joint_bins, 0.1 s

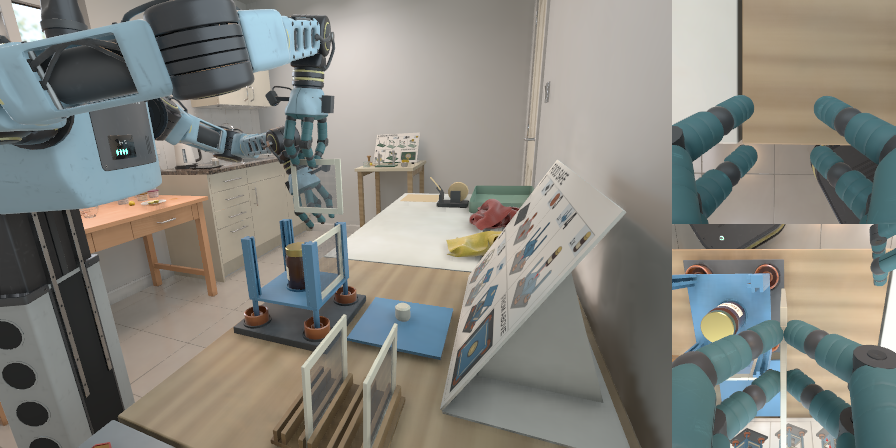R joints 95 11 -78 82 101 -102 12, 437 29 293, -12 7 -99, 47 88 0, 0, tips 19 -7 130, 19 7 130, -19 7 131, -19 -8 130. L joints 45 63 -57 126 -121 74 -61, 457 196 130, 35 -18 -92, -47 -88 -1, 36, tips 19 26 131, 19 -26 131, -19 -26 131, -19 26 131. Torso joints 720. Base. Camera 459 -677 349, 4 96 -26, 100 -6 -6

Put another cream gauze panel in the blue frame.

127 133 129 135 129 128 130 0 128 128 128 128 128 128 128 128 128 128 128 128 128 128 128 128 128 128 128 82 128 128 128 128 128 128 128 128 128 128 128 128 128 128 128 128
